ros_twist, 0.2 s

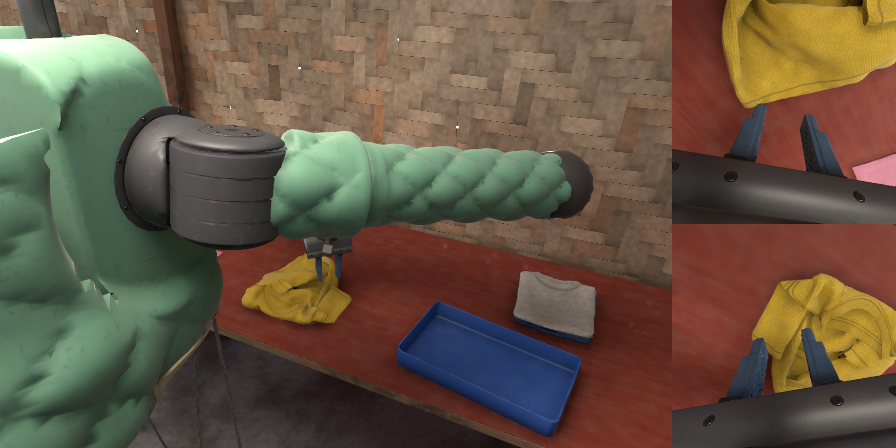R 582 -101 915, 5 1 -100, -67 74 -3, 36. L 731 92 917, 5 1 -100, -76 65 -3, 36. Base. Camera -329 -599 1644, 77 41 -49, 47 -89 0

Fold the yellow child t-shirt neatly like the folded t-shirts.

right_twist: {linear: {x: 0.048, y: -0.019, z: 0.006}, angular: {x: -0.04, y: 0.09, z: 0.44}}
right_gripper: {position: 0.036}
left_twist: {linear: {x: 0.141, y: -0.026, z: 0.001}, angular: {x: -0.01, y: 0.10, z: 0.56}}
left_gripper: {position: 0.036}
cmd_vel: {linear: {x: 0.000, y: 0.000}, angular: {z: 0.00}}
